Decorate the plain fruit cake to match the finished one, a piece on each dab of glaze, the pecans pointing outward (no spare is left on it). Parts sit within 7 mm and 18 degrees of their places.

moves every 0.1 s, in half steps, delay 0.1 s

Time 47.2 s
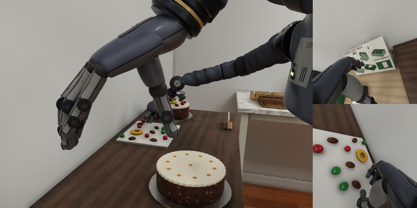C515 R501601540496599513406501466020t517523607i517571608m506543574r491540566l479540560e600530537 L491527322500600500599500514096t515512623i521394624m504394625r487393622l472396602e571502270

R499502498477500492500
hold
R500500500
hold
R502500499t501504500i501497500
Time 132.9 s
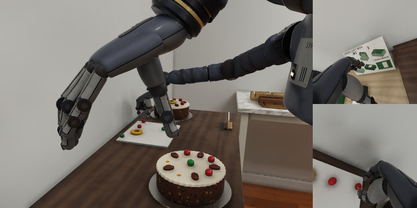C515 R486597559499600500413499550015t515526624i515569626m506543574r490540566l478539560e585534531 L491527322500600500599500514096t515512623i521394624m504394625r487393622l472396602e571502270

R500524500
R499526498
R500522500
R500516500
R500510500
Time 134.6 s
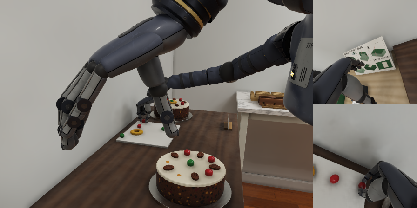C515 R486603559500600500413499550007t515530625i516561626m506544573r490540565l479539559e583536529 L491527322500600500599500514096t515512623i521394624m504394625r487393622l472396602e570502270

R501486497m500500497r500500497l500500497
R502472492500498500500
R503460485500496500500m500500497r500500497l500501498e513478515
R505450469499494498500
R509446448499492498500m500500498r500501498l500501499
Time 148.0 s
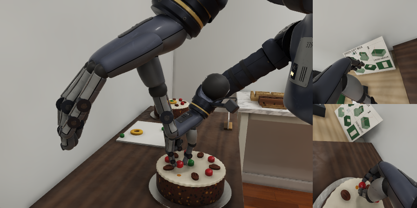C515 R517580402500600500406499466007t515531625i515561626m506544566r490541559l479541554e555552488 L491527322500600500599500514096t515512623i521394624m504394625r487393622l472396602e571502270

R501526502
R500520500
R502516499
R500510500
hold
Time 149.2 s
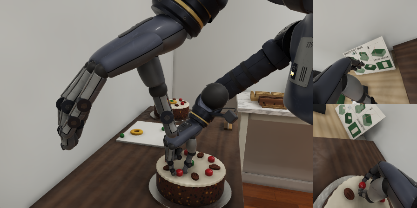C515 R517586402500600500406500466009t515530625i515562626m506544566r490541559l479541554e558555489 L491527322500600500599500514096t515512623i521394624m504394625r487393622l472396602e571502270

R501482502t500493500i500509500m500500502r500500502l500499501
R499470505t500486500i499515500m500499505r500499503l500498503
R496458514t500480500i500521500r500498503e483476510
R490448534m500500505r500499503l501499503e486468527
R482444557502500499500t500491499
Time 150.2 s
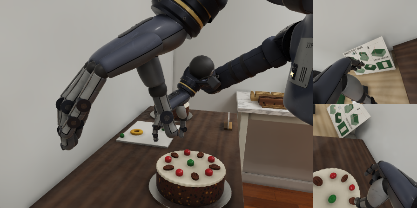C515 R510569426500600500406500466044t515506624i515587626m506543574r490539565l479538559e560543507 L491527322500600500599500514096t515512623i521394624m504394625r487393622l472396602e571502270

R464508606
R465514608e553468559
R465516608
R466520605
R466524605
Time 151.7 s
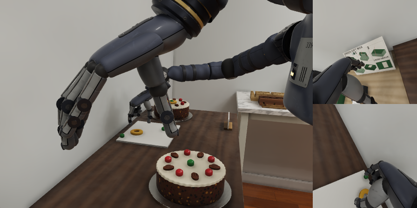C515 R482590512500600500406500466044t515506624i515587626m506543574r490540566l479539560e582534529 L491527322500600500599500514096t515512623i521394624m504394625r487393622l472396602e571502270

R484534548
R491526528
R495514512
hold
R500500500
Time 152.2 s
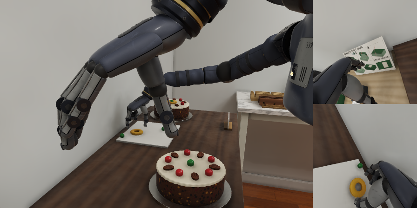C515 R479597522500600500406500466044t515506624i515587626m506543574r490540566l479539560e579536527 L491527322500600500599500514096t515512623i521394624m504394625r487393622l472396602e571502270

hold
hold
R500512500
R500522500
R500526500e495504496
R500522500
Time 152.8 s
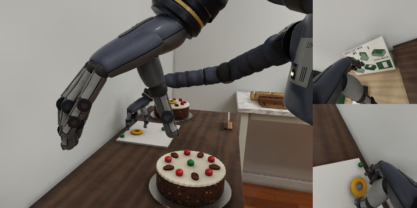C515 R479600522500600500406500466044t515506624i515587626m506543574r490540566l479539560e579537526 L491527322500600500599500514096t515512623i521394624m504394625r487393622l472396602e571502270

R500514500
R502510499
hold
hold
hold
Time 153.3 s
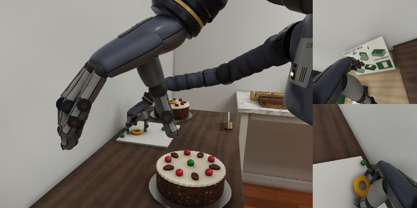C515 R480603521500600500406500466044t515506624i515587626m506543574r490540566l479539560e578538525 L491527322500600500599500514096t515512623i521394624m504394625r487393622l472396602e570502270

Rt500506501i500497500
hold
Rt500505500i500497499
Rt500503500i500497500
Rt500502500i500496500
Rt500503500i500495500
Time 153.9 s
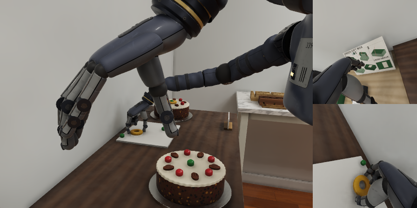C515 R480603522500600500406500466036t515512625i515582626m506543574r490540566l479539560e578538525 L491527322500600500599500514096t515512623i521394624m504394625r487393622l472396602e570502270

Rt500499500i499500500
Rt500503500i500497500m500500499r500500499l500500499
Rt500505500i500495500m500500497r500500497l500500497
Rt500506500
R500496500t500506499i500494499m500500497r500500497
R500486500t500506499m500500497r500500497l501501498
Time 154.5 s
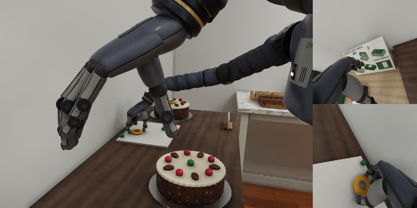C515 R480603522500600500406500466034t515513625i515581626m506543572r490540563l478539557e578537526 L491527322500600500599500514096t515512623i521394624m504394625r487393622l472396602e570502270

R501472495500498500500m500500497l501501498
R506458487500496500500m500500497r500501498l500501498
R513450471500494500500
R521442456500494500500
R530442436499492498500m500501499r500501498l500500499
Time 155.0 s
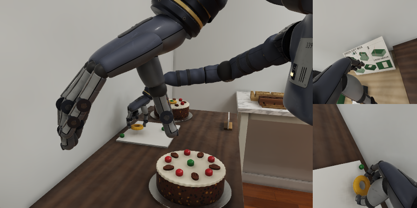C515 R481594517500600501407500463034t515513624i515580625m506543567r490541560l478541555e582533530 L491527322500600500599500514096t515512623i521394624m504394625r487393622l472396602e570502270

R537446421499492498500
R542456409500492500500
R544464405498492501500
R545470402497490499500
R545474402499490498500e502492503
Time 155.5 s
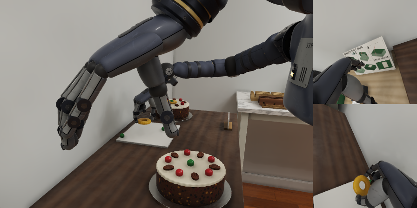C515 R491582497499600501410500457034t515513624i515580625m506544567r490542559l478541554e587530533 L491527322500600500599500514096t515512623i521394624m504394625r487393622l472396602e570502270

R544478401499492498500
R546482400499492498500
R548486399500492500500
R546488400500492500500
R546492400499492498500
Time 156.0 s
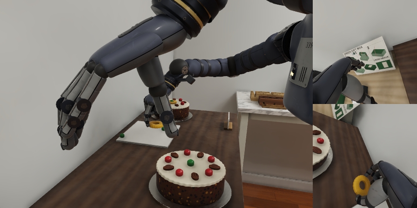C515 R504576468499600501414500450034t515513624i515580625m506544567r490542559l478541554e585532531 L491527322500600500599500514096t515512623i521394624m504394625r487393622l472396602e571502270

R546494400499490498500
R546496400500490500500
R546500400500492500500
R548502399499492498500
R548504399500492500500
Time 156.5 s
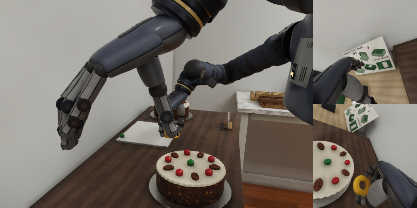C515 R515575443500600500418500443034t515513624i515580625m506544567r490542559l478541554e577539524 L491527322500600500599500514096t515512623i521394624m504394625r487393622l472396602e571502270

R543508406500492500500t499506500i502494500
R537514416500492500500e464530447
R529518435500492500500e473522458
R520518458500492500500
R513516479
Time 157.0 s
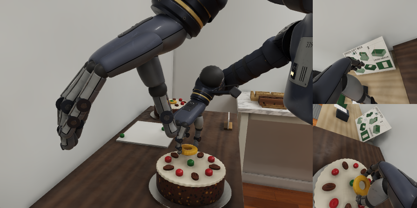C515 R525578420500600500422500438034t514513624i516580625m506544567r490542559l478541554e567548510 L491527322500600500599500514096t515512623i521394624m504394625r487393622l472396602e571502270

R505506493498498501500
hold
hold
R500500500
R500508500
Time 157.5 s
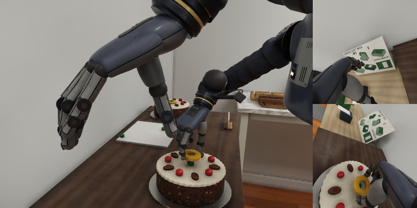C515 R527580417500600500423500436034t514513624i516580625m506544567r490542559l478541554e567549509 L491527322500600500599500514096t515512623i521394624m504394625r487393622l472396602e571502270

R502518499t501506500i499495500
R503524501
R501524502
R500520500
R500512500
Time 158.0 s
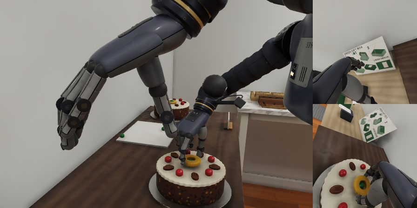C515 R527584417500600500423500436034t514514625i515581626m506544567r490542559l478541554e569551509 L491527322500600500599500514096t515512623i521394624m504394625r487393622l472396602e571502270

R500506500
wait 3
R500500500t500503500i500497500
R500502500t500499500i500499500
R500500500t500498500i500502500
R502498499t500497500i500503500
R500492500t500496500i500504500
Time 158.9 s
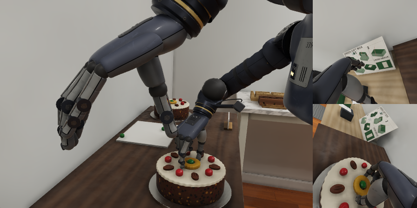C515 R527586417500600500423500436037t514512625i515582626m506544567r490542559l478541554e570552509 L491527322500600500599500514096t515512623i521394624m504394625r487393622l472396602e571502270

R499484503500502500500t500493500i500507500m500500502r500500502l500500501
R499470505500508500500i500505500m500499505r500500503l500500502
R494456513500514500500t501496500m500499505r500500504
R487444529500520500500m500500505l500500502
R477436548500524500500m500500503
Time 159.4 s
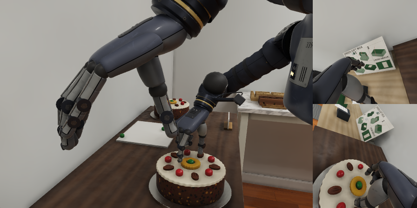C515 R527580418500600500420500440046t514505625i515589626m506543571r490542561l478541555e568550509 L491527322500600500599500514096t515512623i521394624m504394625r487393622l472396602e571502270

R468440569500526500500r500500502l500500502
R461446585502526499500
R457456594502524499500
R455464598500524500500r500499501l501500501
R453474599500526500500e533458548
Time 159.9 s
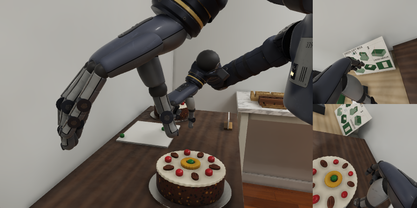C515 R518565437500600500408500460047t515504625i515589626m506543574r490542564l478540558e570541518 L491527322500600500599500514096t515512623i521394624m504394625r487393622l472396602e571502270

R453480599500526500500r500499501e533464541
R457484590500526500500r500499501l500499501e529474530
R465490576500524500500
R473494557500522500500
R483498538500518500500
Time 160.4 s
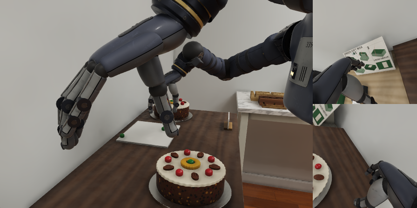C515 R506560463500600500401500485047t515504625i515589626m506543574r490540566l478540559e579533528 L491527322500600500599500514096t515512623i521394624m504394625r487393622l472396602e571502270

R490498519503512501500
hold
R500500500500500500500
hold
hold
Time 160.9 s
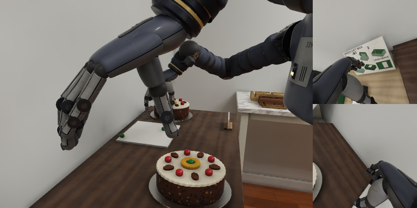C515 R504559467500600500400500492047t515504625i515589626m506543574r490540566l478539559e579532528 L491527322500600500599500514096t515512623i521394624m504394625r487393622l472396602e571502270

hold
hold
hold
hold
hold
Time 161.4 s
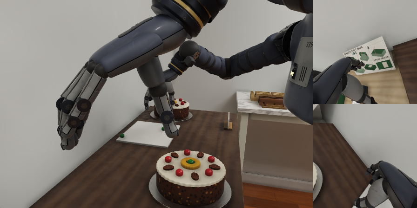C515 R504559467500600500400500491047t515504625i515589626m506543574r490540566l478539559e579532528 L491527322500600500599500514096t515512623i521394624m504394625r487393622l472396602e571502270

hold
hold
hold
hold
hold
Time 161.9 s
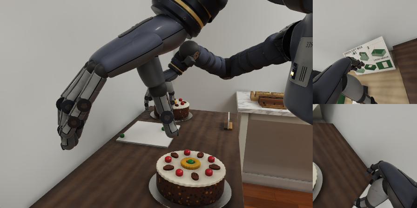C515 R504559467500600500400500491047t515504625i515589626m506543574r490540566l478539559e579532528 L491527322500600500599500514096t515512623i521394624m504394625r487393622l472396602e571502270

done
